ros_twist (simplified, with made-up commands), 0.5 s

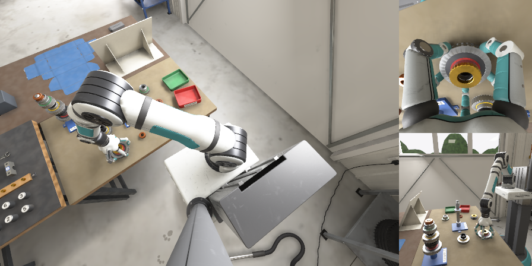R 443 431 816, 0 0 -100, 90 44 0, 93, tips 0 -55 146, 52 -17 146, 32 44 146, -32 44 146, -53 -16 146. Base. Camera -9 159 1644, 32 -21 -92, -53 -85 0

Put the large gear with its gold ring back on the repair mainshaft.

twist: {linear: {x: 0.002, y: 0.002, z: 0.029}, angular: {x: 0.00, y: 0.00, z: 0.00}}
gripper: {position: 0.078}
thumb: {thumb_x: 0.000, thumb_y: 0.000, thumb_z: 0.000}
index: {index_x: 0.000, index_y: 0.000, index_z: 0.000}
middle: {middle_x: 0.000, middle_y: 0.000, middle_z: 0.000}
ring: {ring_x: 0.000, ring_y: 0.000, ring_z: 0.000}
little: {little_x: 0.000, little_y: 0.000, little_z: 0.000}
cmd_vel: {linear: {x: 0.000, y: 0.000}, angular: {z: 0.000}}
